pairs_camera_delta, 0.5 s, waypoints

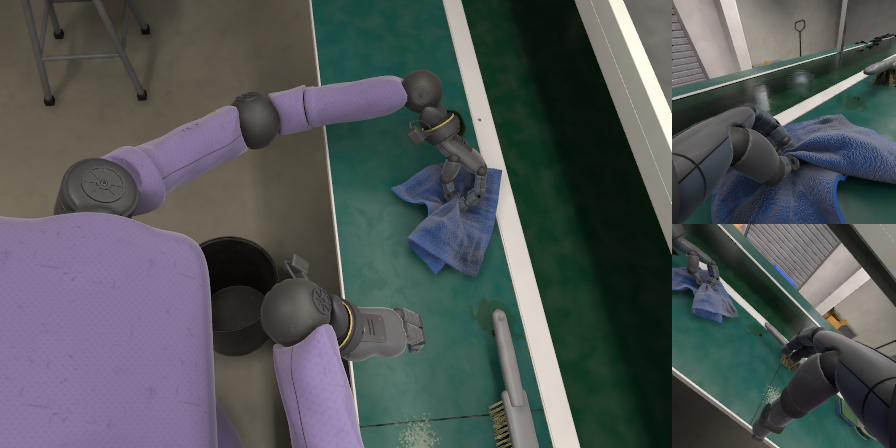R 48 153 860, -3 49 87, 99 -10 9, 83, tips 17 -11 104, 26 92 107, 7 92 107. L 216 -40 1173, -10 89 45, -97 -19 15, 2, tips 19 -28 105, 26 -46 107, 7 -46 107. Camera 1767, 3 -49 -87

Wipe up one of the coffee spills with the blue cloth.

R: position x=+0 y=-1 z=+0 | L: position x=+6 y=+55 z=-26 rotation rx=-2.1 ry=-2.8 rz=-2.2 grip=-2 thumb thumb_x=+3 thumb_y=-34 thumb_z=-17 index index_x=+0 index_y=+23 index_z=-16 middle middle_x=+0 middle_y=+14 middle_z=-8
